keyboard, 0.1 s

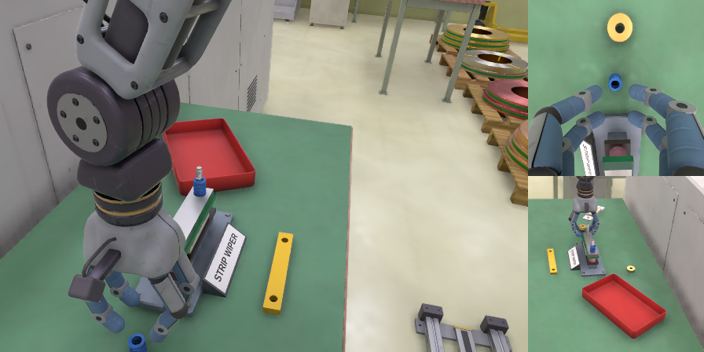R -112 390 309, -1 100 0, -98 -1 20, 30, tips 19 -23 147, 18 23 147, -18 23 146, -18 -23 147. Base. Camera 433, 3 54 84, 100 -6 0

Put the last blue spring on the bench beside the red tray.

> r22
